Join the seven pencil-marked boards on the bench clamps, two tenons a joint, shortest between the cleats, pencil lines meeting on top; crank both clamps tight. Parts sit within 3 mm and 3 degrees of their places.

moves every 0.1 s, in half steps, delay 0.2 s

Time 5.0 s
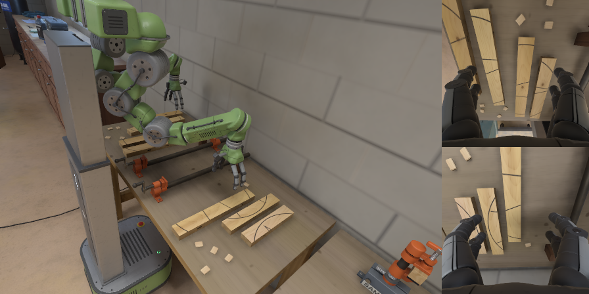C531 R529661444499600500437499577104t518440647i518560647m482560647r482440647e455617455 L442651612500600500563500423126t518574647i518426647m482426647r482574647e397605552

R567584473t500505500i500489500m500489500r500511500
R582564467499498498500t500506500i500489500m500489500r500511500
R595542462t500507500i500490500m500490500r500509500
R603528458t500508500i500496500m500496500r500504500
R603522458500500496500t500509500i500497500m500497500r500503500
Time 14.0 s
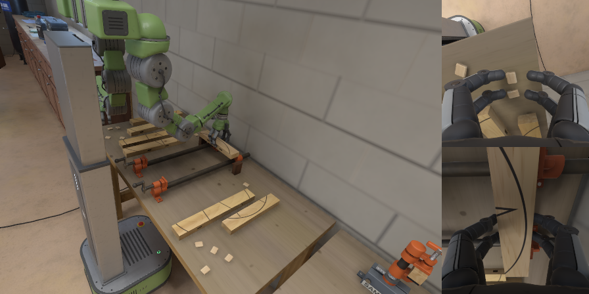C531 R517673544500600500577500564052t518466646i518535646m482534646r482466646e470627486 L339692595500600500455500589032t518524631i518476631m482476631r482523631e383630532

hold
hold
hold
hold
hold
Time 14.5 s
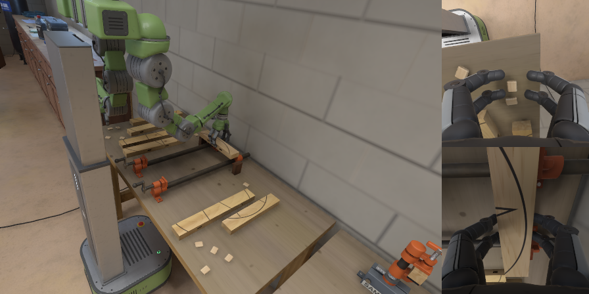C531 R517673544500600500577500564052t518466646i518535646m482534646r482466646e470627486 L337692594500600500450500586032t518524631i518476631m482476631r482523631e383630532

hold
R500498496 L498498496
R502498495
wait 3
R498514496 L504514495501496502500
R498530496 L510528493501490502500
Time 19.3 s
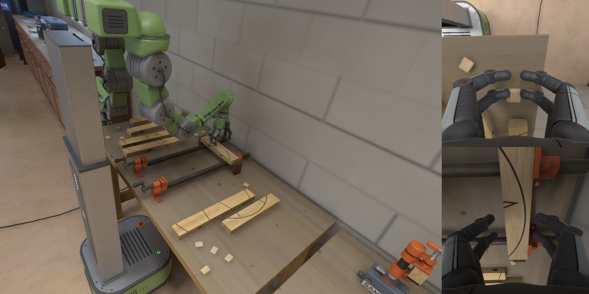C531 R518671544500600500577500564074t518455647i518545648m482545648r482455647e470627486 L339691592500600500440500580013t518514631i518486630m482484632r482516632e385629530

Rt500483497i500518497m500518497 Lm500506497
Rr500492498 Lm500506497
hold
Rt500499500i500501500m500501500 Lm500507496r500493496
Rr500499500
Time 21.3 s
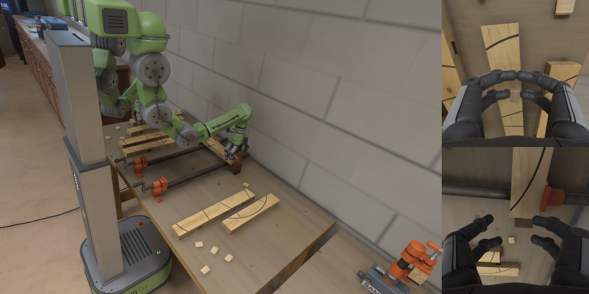C531 R542676511500600500569500572056t518459643i518531632m482531632r482472631e476628473 L398689605498600500438499579000t518508630i518495630m482484631r482516631e382631530

R531546452500496500500t500510494i500496500m500496500 L615494486501498497500
R530546454500496500500t500508497r500502500 L614496480
R526544459500496500500t500497501i500496499m500496499r500503499 L609496466
R521536468501496497500t500502498i500493497m500493497r500507497 L606494452
R512522480t500501499i500499500m500499500r500501500 L601494443
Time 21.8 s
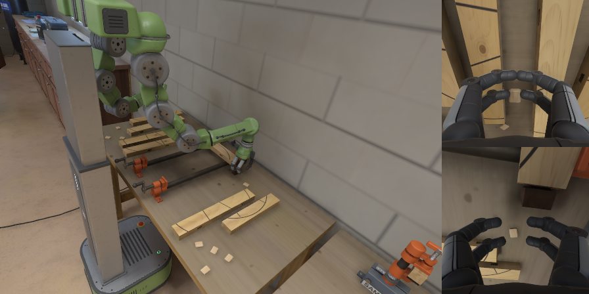C531 R550688499499600500566501575034t518474631i518524631m482524631r482476631e480630469 L428688600498600501438499578000t518508630i518495630m482484631r482516631e386632537

Rt500506498i500497499m500497499r500503499 L598494438
Rt500502500i500504501m500504501r500496501 L597496436498498496500
Ri500503501m500503501 L597496436
L593496432
L588494423
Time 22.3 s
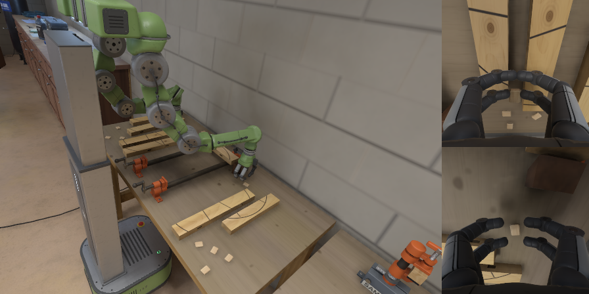C531 R553692495500600500565500576031t518476630i518523630m482523630r482478630e480630469 L456687584499600500437499578000t518508630i518495630m482484631r482516631e394632540

L579494414
L574494410499498498500
L571496407
L571496407
L566496408
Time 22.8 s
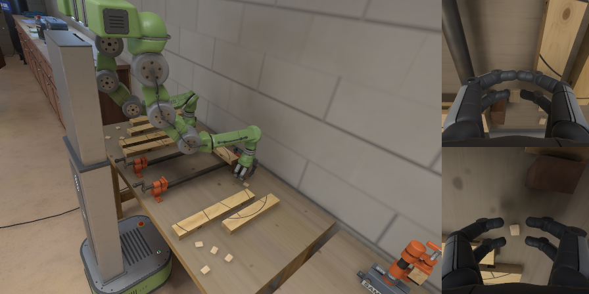C531 R553692496500600500565500576032t518476630i518524631m482524631r482476630e480630469 L475687564499600501436499577000t518508630i518495630m482484631r482516631e404632539

L559496411
L547496427
L532496446
L516498471
L504498491
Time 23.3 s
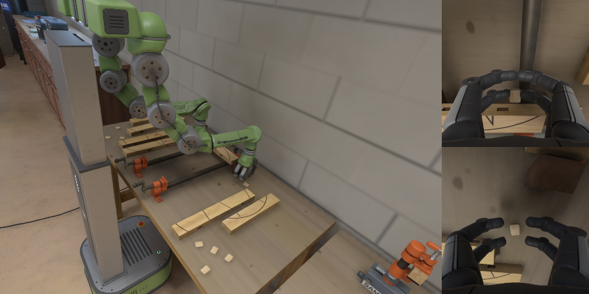C531 R553692495500600500565500576032t518476630i518524631m482524631r482476630e480630469 L491686543499600501436499577000t518508630i518495630m482484631r482516631e415629535

hold
hold
hold
hold
R496498502 L496500502
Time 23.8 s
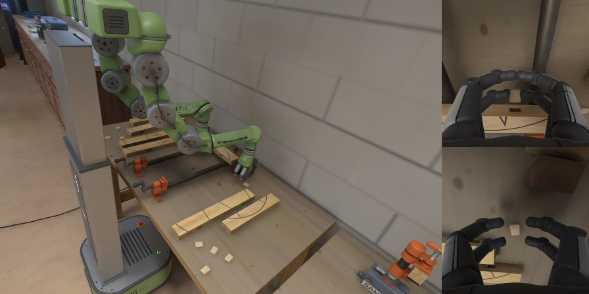C531 R553692496500600500565500576032t518476630i518524631m482524631r482476630e480630469 L492686540500600500436500577000t518508630i518495630m482484631r482516631e415629535

hold
hold
hold
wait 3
R494514501500496500500 L507496508
R491528500500492500500 L516494517
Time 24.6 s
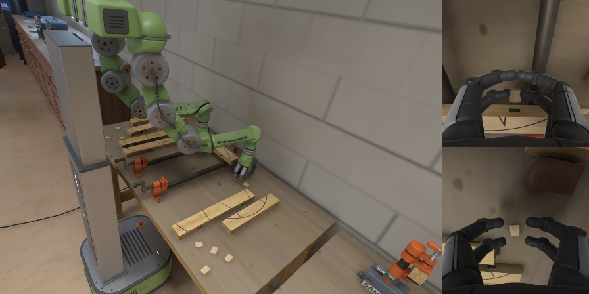C531 R553692496500600500565500576032t518476630i518524631m482524631r482476630e480630469 L492686540500600500436500577000t518508630i518495630m482484631r482516631e415629535

R491536500500490500500 L518496517
R494532501500492500500 L515498515
R494526501 L509496509
R496518500 L506494506
R497508499
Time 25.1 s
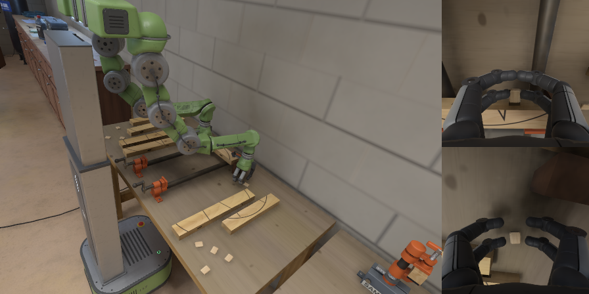C531 R551700496500600500560500580032t518476630i518524631m482524631r482476630e479631469 L496686544499600500436500577000t518508630i518495630m482484631r482516631e420628536

L499500503
L498502501
L498504501
L498500501
L499496503
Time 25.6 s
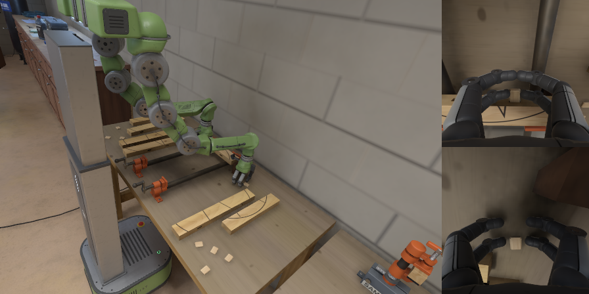C531 R551702496500600500560500580032t518476630i518524631m482524631r482476630e479631469 L497686544500600500436500577000t518508630i518495630m482484631r482516631e420627536

L499496503
L501498502
L503498505
L507498508
L508498511
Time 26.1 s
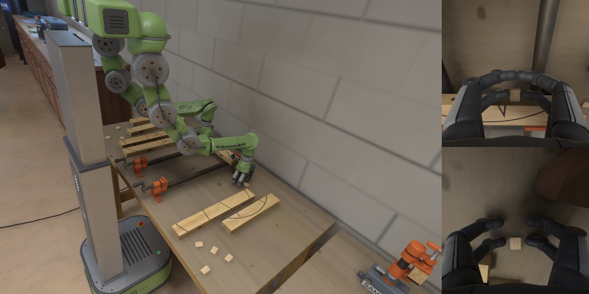C531 R551702496500600500560500580032t518476630i518524631m482524631r482476630e479631469 L498686545500600500436500577000t518508630i518495630m482484631r482516631e421627537

L509498509
L506498506
hold
L498498501
hold
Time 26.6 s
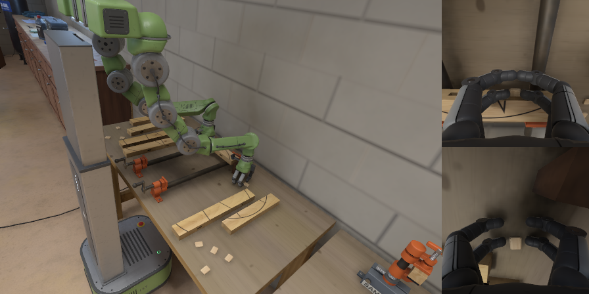C531 R551702496500600500560500580032t518476630i518524631m482524631r482476630e479631469 L500686547499600500436500577000t518508630i518495630m482484631r482516631e423626537

Rt500504500i500497500m500497500r500502500
Rt500506500i500495500m500495500r500508500 Lt500503501i500497500m500501499r500499499
R497500499500498500500i500495500m500495500r500509501 L498496501t500510501i500488500m500496499r500504499
R497500499500496500500t500503500i500495500m500495500r500504500 Lt500515501i500482501m500492500r500508500
R497498499500496500500t500502500i500495500m500495500r500504500 L498494501m500492500r500508500
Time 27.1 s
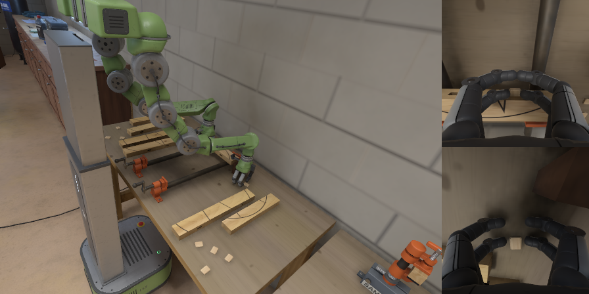C531 R551702496500600500560500580024t518480630i518520631m482520631r482480630e479631469 L500686547499600500436500577000t518510630i518494630m482484631r482516631e423626537

R497496499500496500500t500502500i500496500m500496500 Lt500507500i500491500m500493500r500507500
R497498499499496498500t500503500 L496494500i500496500m500495500r500505500
Rt500499500i500499499m500498499 L492486498
R496498500500496500500t500501499i500496498m500495498r500505498 L490476494m500499500r500501500
Rt500503497i500493496m500491495r500509495 L487462493m500502500r500499500
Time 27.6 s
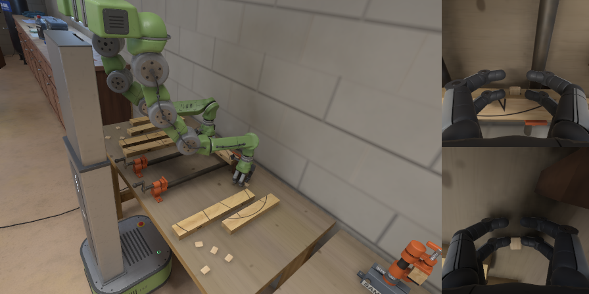C531 R551702496500600500557500582015t518484630i518515631m482516631r482484631e479631468 L500684547500600500436500577032t518524631i518477631m482474630r482526630e423626537

R497498499500496500500t500505497i500491495m500489494r500511494 L489452492r500498500
R497492499i500494497 L490452494
R497482499 L491462496
R498468501t500498503i500508505m500498500r500502500 L495478498
R498456501i500508505
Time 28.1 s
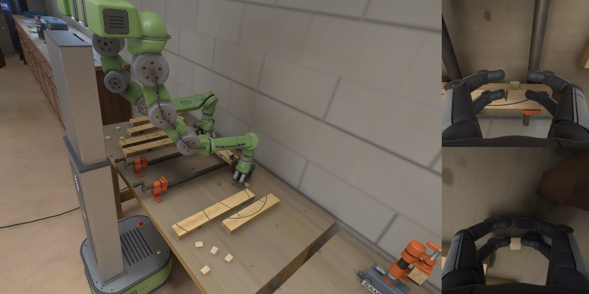C531 R551701495500600500555500584002t518488627i518506626m482516631r482484631e479631468 L498674545500600500436500577032t518525631i518476631m482476630r482525630e422624537

R498454501m500497500
R497458499m500497499r500503499 L498498501
R497474499
Rm500496498
Rr500504498
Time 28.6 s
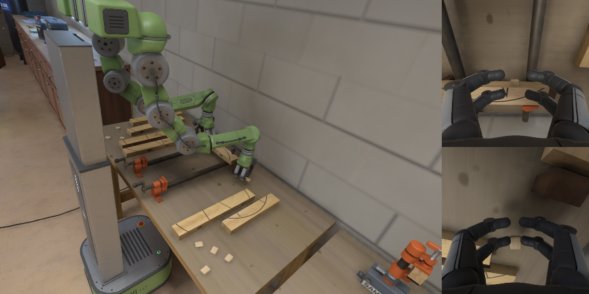C531 R551691495500600500555500584012t518485630i518514630m482516632r482484632e478630468 L497673545500600500436500577032t518525631i518476631m482476630r482524630e422624537

hold
R496496502500498500500t500503500i500497500m500497498r500503498 L495498503
R484480509500490500500t500505500i500495500m500498499r500502499 L487498518
R470464516500476500500i500495500 L479498536
R447454528500456500500t500504500i500495500r500501499 L467498561
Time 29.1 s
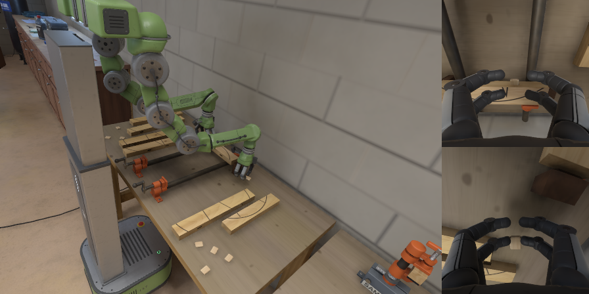C531 R550690496500600500552500585007t518488630i518512631m482516631r482484631e478630468 L497673546500600500436500577032t518524631i518476631m482476630r482524630e421624537

R428454539500440500500t500503500i500495500m500499499 L459498579
R416462547500430500500t500503500i500495500 L455498593
R413472549500426500500t500503500i500497500 L452498596
R413484549499426503500t500503500 L450498597
R413494549499426503500t500500499i500497498m500497499r500503499 L452498596
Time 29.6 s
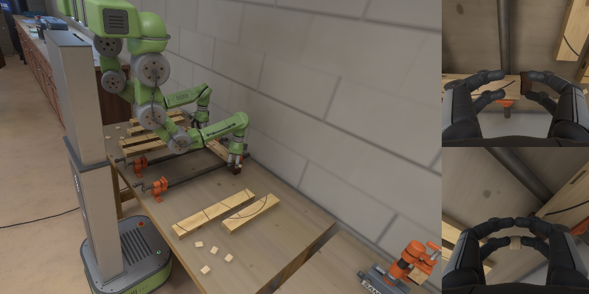C531 R533679506501600500503500600000t518493631i518506631m482516631r482484631e467631468 L487672567500600499436500577032t518524631i518476631m482476630r482524630e415625543

R415514548499426503500t500500498i500496497m500496498r500504498 L455498593
R419530544500430500500 L458498586
R435534535500444500500e478508494 L465498569e492490523
R452528526501460502500 L475498550e495490516
R473514512503478501500 L486498525
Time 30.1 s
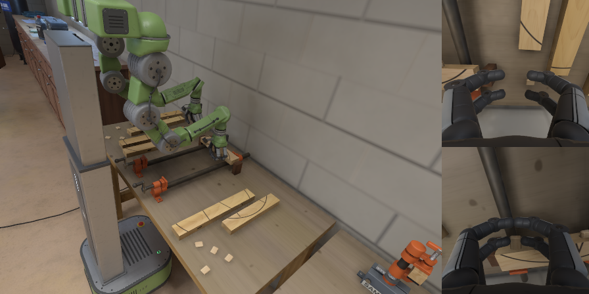C531 R511684518500600499441501581000t518492630i518505630m482516631r482484631e456633466 L475672591500600499436500577032t518524631i518476631m482476630r482524630e412624550

hold
R499500498 L499498498
hold
hold
hold
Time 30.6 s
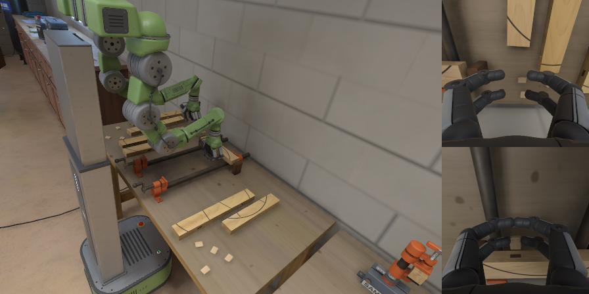C531 R509686520500600500436500577000t518492630i518505630m482516631r482484631e455633465 L474672593500600500436500577032t518524631i518476631m482476630r482524630e411624551

hold
L499498498
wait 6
R508500507
R518500513
R520500516 L499500498
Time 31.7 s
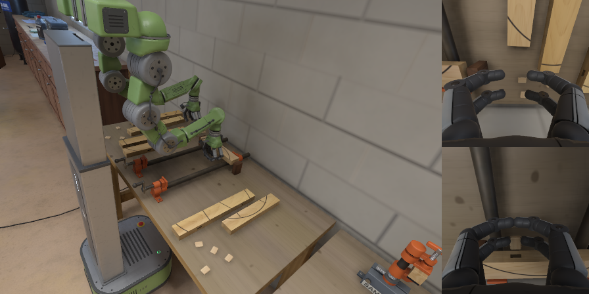C531 R509686520500600500436500577000t518492630i518505630m482516631r482484631e456633466 L475672593500600500436500577032t518524631i518476631m482476630r482524630e411623551

R517500514
R509496509
R505496504
R501498502500500500500
R500500500
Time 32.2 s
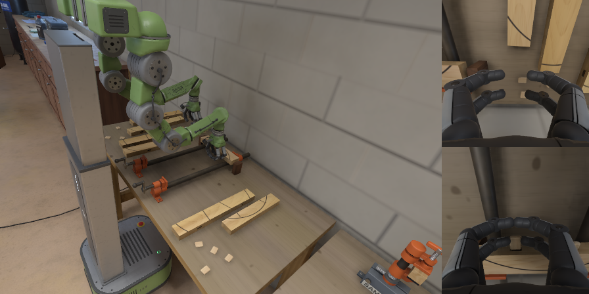C531 R514686523500600500436500577000t518492630i518505630m482516631r482484631e459633469 L475672593500600500436500577032t518524631i518476631m482476630r482524630e411624551

R500502500
R500502500
R500500500
R500498500
R500496500
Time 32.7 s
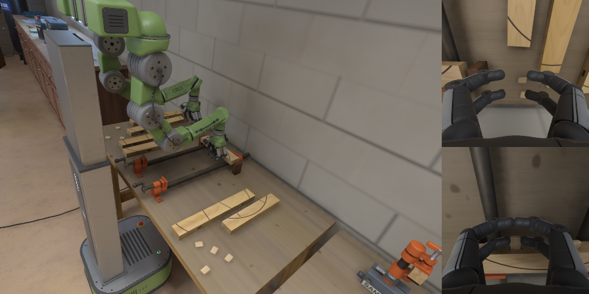C531 R514686524500600500436500577000t518492630i518505630m482516631r482484631e460633470 L475672593500600500436500577032t518524631i518476631m482476630r482524630e411624551

R501498502
R505498504
R508498507
R511498508
R511498508
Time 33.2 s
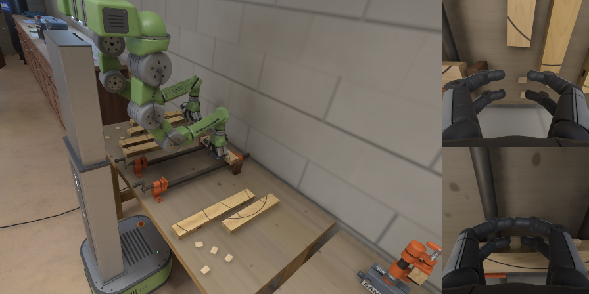C531 R515686524500600500436500577000t518492630i518505630m482516631r482484631e461632471 L475672593500600500436500577032t518524631i518476631m482476630r482524630e411624551

hold
R501498502
hold
hold
Rt500499500i500499499m500497498r500503498
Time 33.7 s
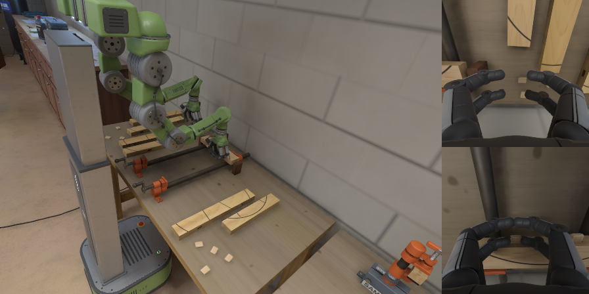C531 R517686526500600500436500577000t518492630i518505630m482516631r482484631e462632472 L475672593500600500436500577032t518524631i518476631m482476630r482524630e411624551

Rt500493501i500507500m500501499r500499499
R499496498t500487501i500516501m500506500r500494500
Rt500486502i500518501m500508500r500492500
R499496498t500491500m500508500
R497494499m500506500
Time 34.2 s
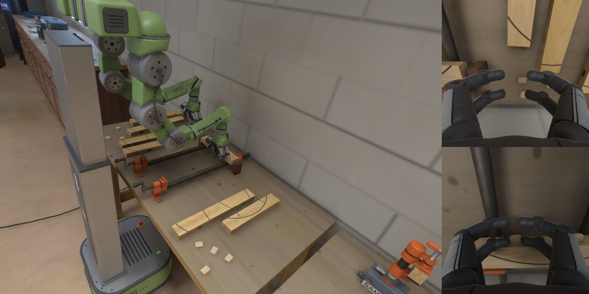C531 R517685526500600500436500577022t518480631i518517631m482520631r482479631e462632472 L475672593500600500436500577032t518524631i518476631m482476630r482524630e411624551

R494486497m500502500
R490476494
R489460492m500499500
R489450492
R492452493
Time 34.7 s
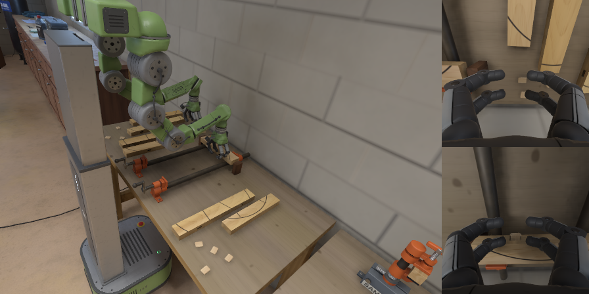C531 R516681525500600500436500577032t518476631i518524631m482525631r482476631e461631471 L475672593500600500436500577032t518524631i518476631m482476630r482524630e411624551

R493464495
R496478497
hold
hold
hold
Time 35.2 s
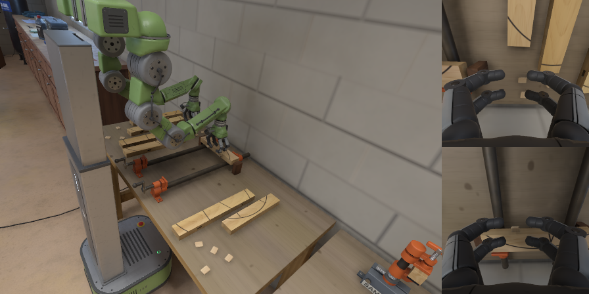C531 R515673524500600500436500577032t518476631i518524631m482524631r482476631e461629471 L475672593500600500436500577032t518524631i518476631m482476630r482524630e411624551

hold
Rt500498502i500502502m500502502r500498502
Rt500488510i500513510m500512510r500488510
Rt500472516i500531516m500530516r500470516
Rt500461513i500538513m500538513r500462513
R499498498t500465505i500532506m500532506r500468506
Rt500478500i500522500m500522500r500478500
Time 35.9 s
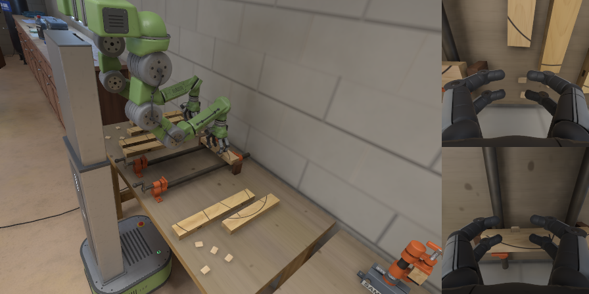C531 R515673524500600500436500577074t518455645i518545645m482545645r482455645e461629471 L475672593500600500436500577032t518524631i518476631m482476630r482524630e411624551

Ri500511499
Rt500497499
hold
R488500502t500506500i500494500m500494500r500506500 L490498507
R467502511t500512500i500488500m500488500r500512500 L478498523
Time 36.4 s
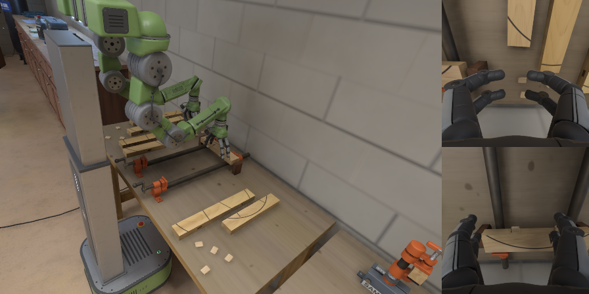C531 R515673524500600500436500577126t518426647i518574647m482574646r482426647e461629471 L475672593500600500436500577032t518524631i518476631m482476630r482524630e411624551

R442506522t500512500m500488500r500511500 L460498544
R417508531t500509499i500490499m500489499r500511499 L444498564
R399512536t500506500i500490500m500489500r500511500 L433500577
R392512540500502500500t500504500i500489500m500488500r500511500 L426500583
R390512541t500505500i500489500m500488500r500512500 L425500584
